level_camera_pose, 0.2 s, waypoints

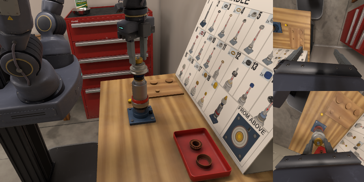R -8 245 611, 0 100 0, 74 0 67, 37. L -27 140 1022, 0 100 0, -14 0 99, 110. Base. Camera 481, -3 52 86, 100 5 0
R498561403500600500574500567037 L493535506500600500486500599110 B500500500

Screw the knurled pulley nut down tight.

R498561403500600500535500594037 L493535505
